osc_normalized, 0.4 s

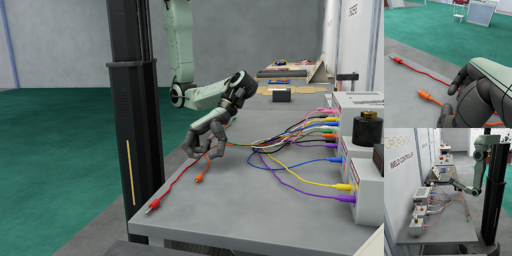R 235 -368 37, 8 -46 -89, -99 -9 -4, 9, tips 22 36 129, 23 77 131, 8 52 89, -14 48 80. Base. Camera 410 -1217 364, -23 94 -25, 97 23 -5

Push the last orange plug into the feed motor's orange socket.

[-0.030, 0.002, -0.024, -0.008, 0.002, -0.038, 0.84, 0.000, 0.000, 0.000, 0.000, 0.000, 0.000, 0.000, 0.000, 0.000, 0.000, 0.000, 0.000, 0.000, 0.000, 0.000]
